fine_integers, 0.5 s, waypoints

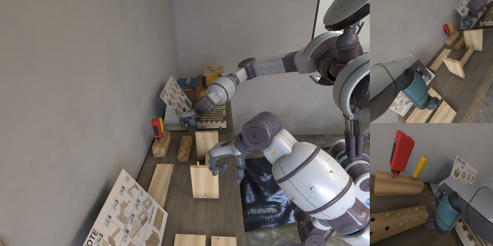R 729 -273 937, 10 -9 -99, 74 -66 13, 8, tips 24 38 133, 27 78 135, 9 54 93. L 517 353 1137, 0 0 -100, -89 45 0, 41, tips 22 -16 154, 22 -100 155, 9 -54 93. Base. Camera 531 980 1704, 15 -86 -49, -99 -12 -9
72859,-27330,93671,27578,12316,817,755,2436,3842,13305,2652,7835,13496,871,5438,9262,51663,35327,113665,-16520,26694,51,4084,2162,-1592,15359,2186,-9988,15472,854,-5443,9284,0,0,0

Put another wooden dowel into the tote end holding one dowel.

73122,-28655,90284,27765,11363,905,756,2443,3846,13305,2653,7835,13490,872,5448,9221,51659,35325,113623,-16524,26704,59,4099,2180,-1543,15357,2199,-9998,15473,883,-5447,9322,-3,-2,1
